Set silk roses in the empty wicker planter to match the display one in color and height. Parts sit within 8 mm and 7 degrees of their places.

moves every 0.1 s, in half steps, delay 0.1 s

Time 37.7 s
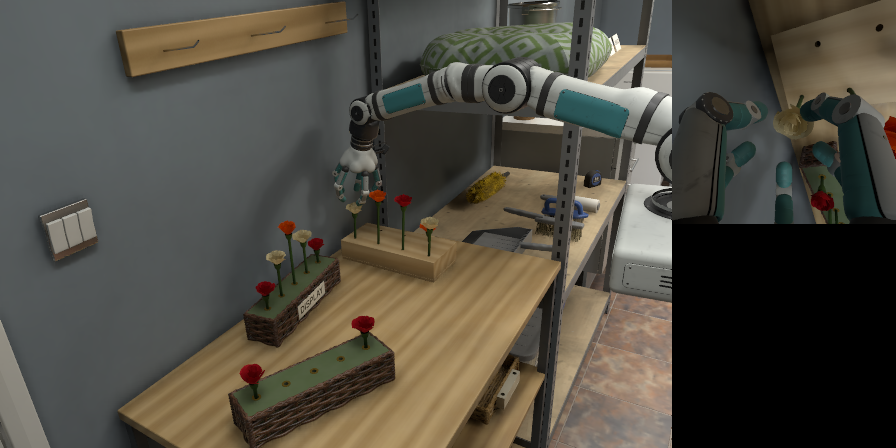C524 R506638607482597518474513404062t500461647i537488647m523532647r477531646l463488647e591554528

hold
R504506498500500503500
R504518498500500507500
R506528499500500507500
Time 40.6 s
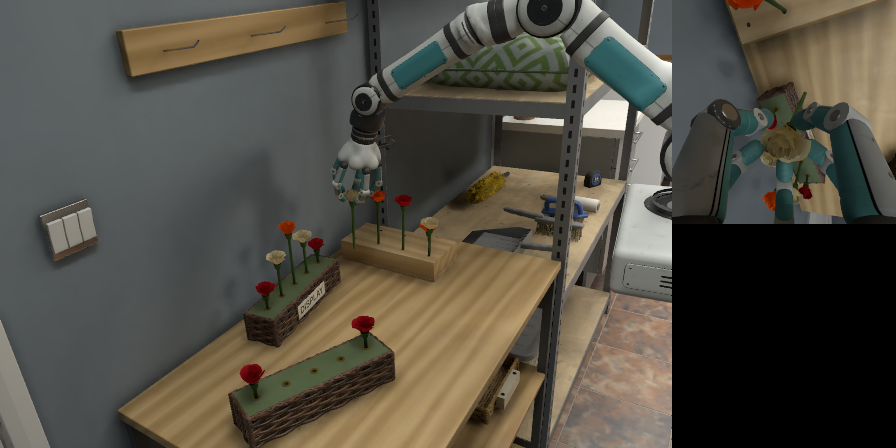C524 R505621561478596518473512404043t500470646i526492646m517523646r483524646l471491646e598516502

R489502397
R489502397
R490500396
R490500396498498499500
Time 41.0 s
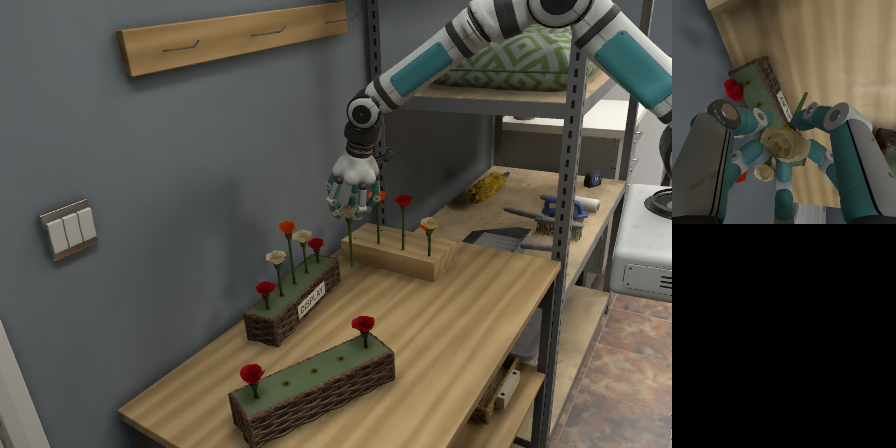C524 R502621537480596519473513405043t500470646i526492646m517523646r482524646l472491647e598512492

R489500397
R491500398498500499500
R492500397
R490500396
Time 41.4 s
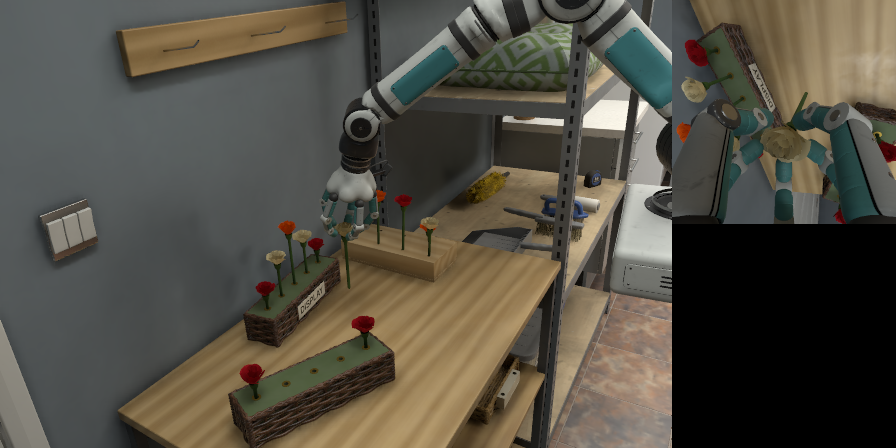C524 R499622514480596518474513404043t500470646i526492646m517523646r482524646l472491647e598509482

R490500396498500499500
R489500397
R489500397
R491500398
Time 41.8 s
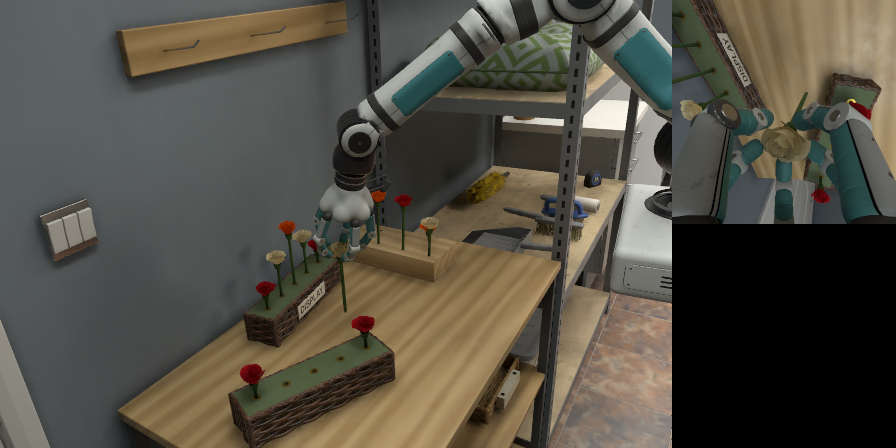C524 R496622491481597518473513404043t500470646i526492646m517523646r482524646l472491647e596509473

R493500402i494500498m497496498l508502497
R493500412498500499500
R496500435
R497500458500500500500
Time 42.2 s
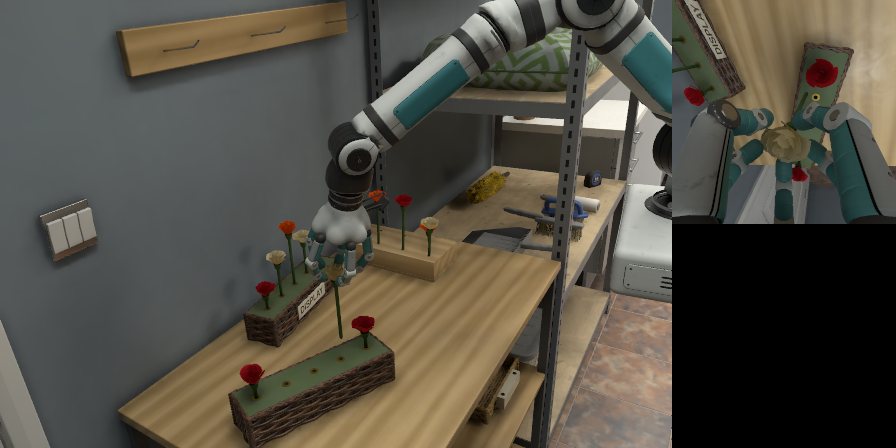C524 R494623469482597518473513404043t500470647i526491646m517523646r482524646l472491647e594511465

R500498480
hold
hold
hold
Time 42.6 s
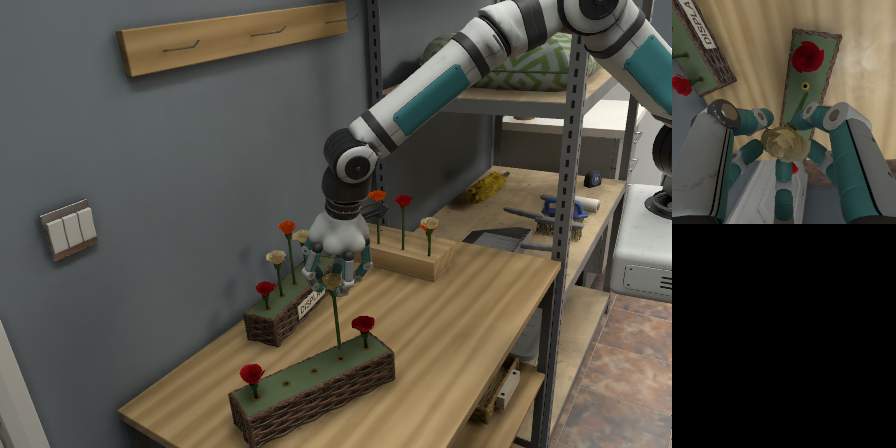C524 R493623463482597518473513404043t500470647i526491646m517522646r482524646l472491647e593512462

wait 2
R502498504
hold
R503498502
hold
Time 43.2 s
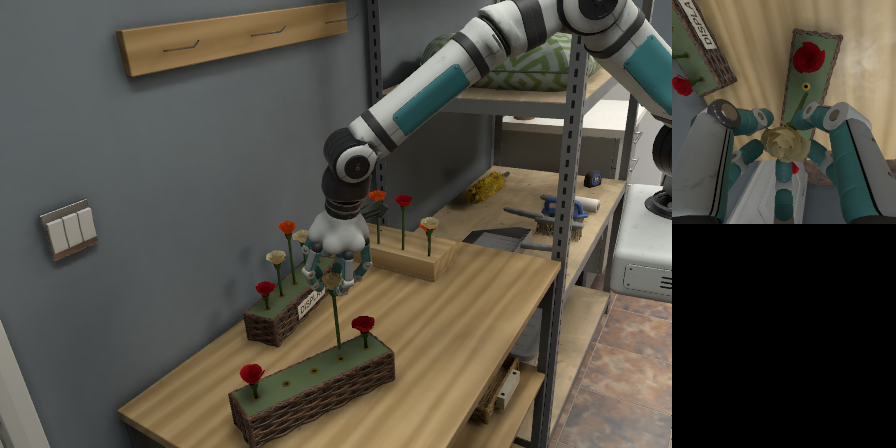C524 R493623463482597518473513404043t500470647i526491646m517522646r482524646l472491647e593512462

hold
R504504505
R503512510
R501522508t500507497i495502498m497497499r503494498
R502526504
